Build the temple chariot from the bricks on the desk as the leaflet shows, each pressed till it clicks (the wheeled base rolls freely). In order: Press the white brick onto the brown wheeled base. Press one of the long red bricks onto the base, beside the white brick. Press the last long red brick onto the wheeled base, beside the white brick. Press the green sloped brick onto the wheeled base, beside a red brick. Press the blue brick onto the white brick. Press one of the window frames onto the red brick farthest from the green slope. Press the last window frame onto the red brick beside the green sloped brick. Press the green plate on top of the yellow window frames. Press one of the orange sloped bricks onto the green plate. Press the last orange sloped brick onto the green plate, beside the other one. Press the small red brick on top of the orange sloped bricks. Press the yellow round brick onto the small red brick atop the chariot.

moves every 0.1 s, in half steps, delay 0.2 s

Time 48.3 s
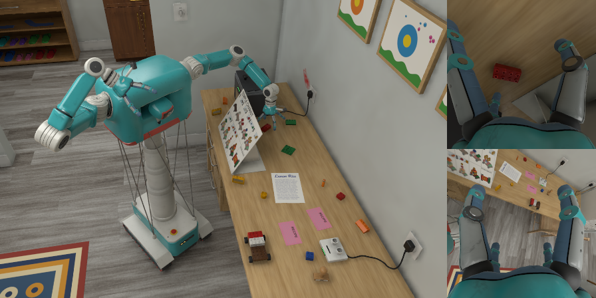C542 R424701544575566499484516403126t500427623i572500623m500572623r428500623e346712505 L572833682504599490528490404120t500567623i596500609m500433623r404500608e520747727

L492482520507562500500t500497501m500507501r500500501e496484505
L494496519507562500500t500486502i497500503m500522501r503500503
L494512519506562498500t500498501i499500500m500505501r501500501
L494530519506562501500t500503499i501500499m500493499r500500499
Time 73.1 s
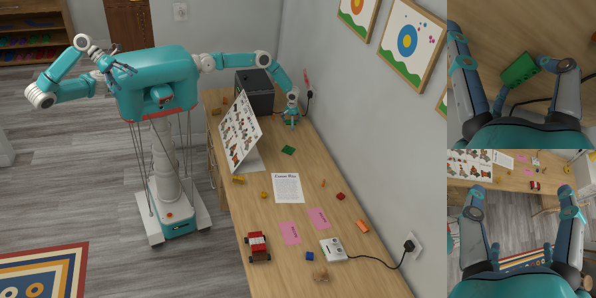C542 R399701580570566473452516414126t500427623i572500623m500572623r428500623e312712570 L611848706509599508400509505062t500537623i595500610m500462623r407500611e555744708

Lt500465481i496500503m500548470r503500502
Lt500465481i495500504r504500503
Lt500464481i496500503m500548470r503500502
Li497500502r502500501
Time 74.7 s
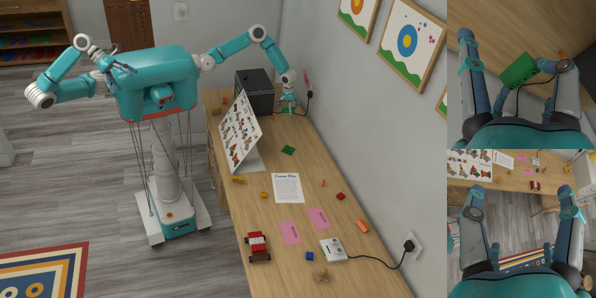C542 R399701580570566473452516414126t500427623i572500623m500572623r428500623e312712570 L598813689514599499401514497056t500534622i585500618m500464622r418500619e546709717

L437434415483490496500
L436436417485490497500
L436434417484490499500
L438434418482490497500
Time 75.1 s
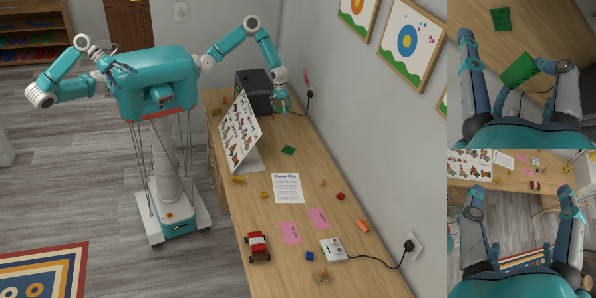C542 R399701580570566473452516414126t500427623i572500623m500572623r428500623e312712570 L585798669518598488402517487056t500534622i585500618m500464622r418500619e540700720

L437434415482490497500
L437436415482490497500
L439436416484490499500
L439436416484490499500
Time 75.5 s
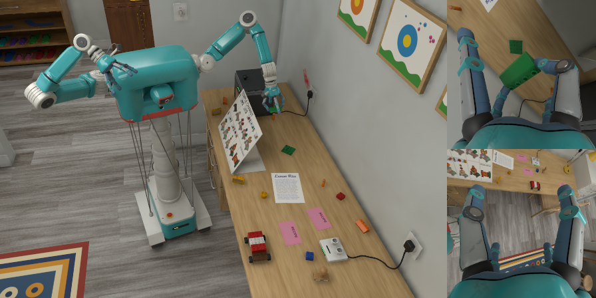C542 R399701580570566473452516414126t500427623i572500623m500572623r428500623e312712570 L571784650522595477404517478056t500534622i585500618m500464622r417500619e537697721

L439436416482492497500
L439434416482492497500
L437434415482490497500
L439436416482490497500
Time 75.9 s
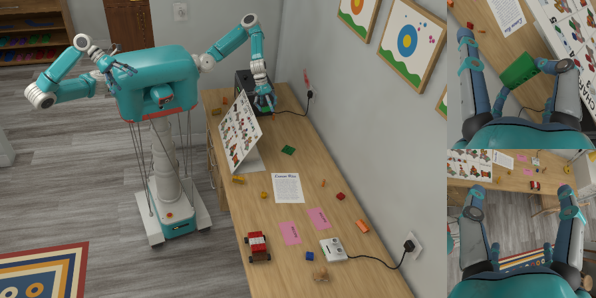C542 R399701580570566473452516414126t500427623i572500623m500572623r428500623e312712570 L559772633525592469406516470056t500534622i585500618m500464622r417500619e541701717

L442436418482492497500e558592396
L446440423484492499500e539568385
L453450435486494500500
L463462452490496500500
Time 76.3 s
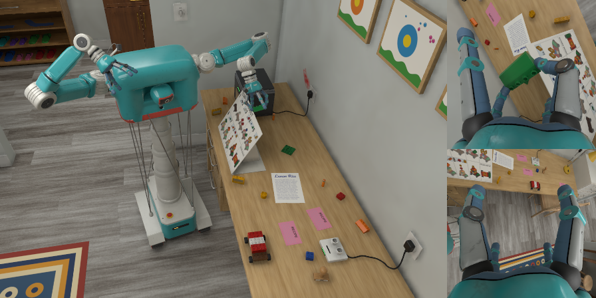C542 R399701580570566473452516414126t500427623i572500623m500572623r428500623e312712570 L544756611530585458409513461056t500534622i585500618m500464622r417500619e554719701

L482478477496498499500
hold
L499498502
hold
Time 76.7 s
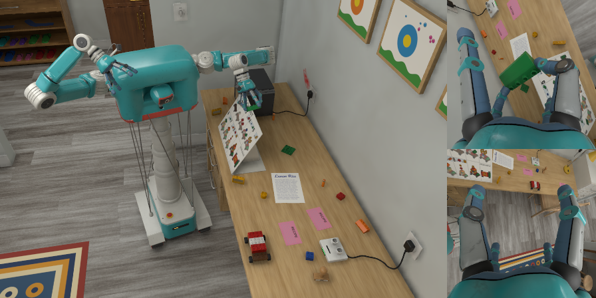C542 R399701579570566473452516414126t500427623i572500623m500572623r428500623e312712570 L536747600532582452410510457056t500534622i585500618m500464622r417500619e557725683

hold
B505500498
B513500496
B521500491
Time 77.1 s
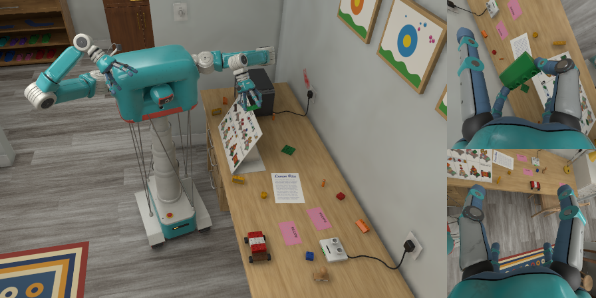C542 R399701579570566473452516414126t500427623i572500623m500572623r428500623e312712570 L536748600532582452410510457056t500534622i585500618m500464622r417500619e557725683

B529500487
B537500485
B545499483
B552498481
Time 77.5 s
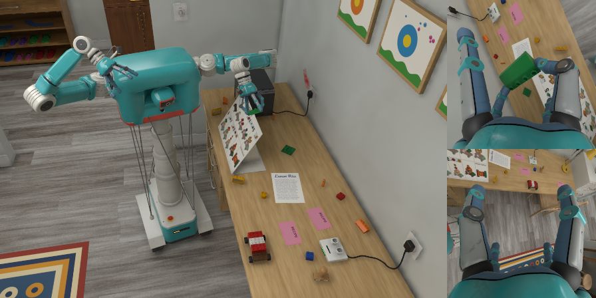C542 R400701572570566472450516415126t500427623i572500623m500572623r428500623e313712563 L537747590531582452409510459056t500534622i585500618m500464622r417500619e561725672

B557498481
B561498481
B565497480
B567497481
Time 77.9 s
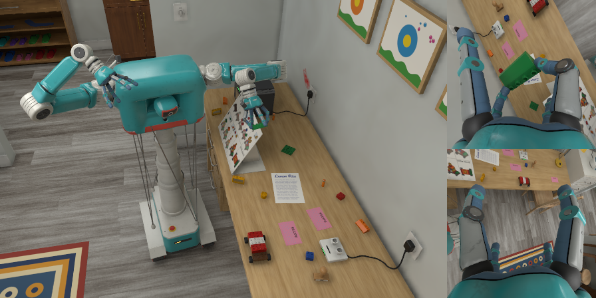C542 R402701552568566468445516418126t500427623i572500623m500572623r428500623e315712549 L541747561528582450407510464056t500534622i585500618m500464622r417500619e569725642

B569496484
B568496484
B566496486
B563496490
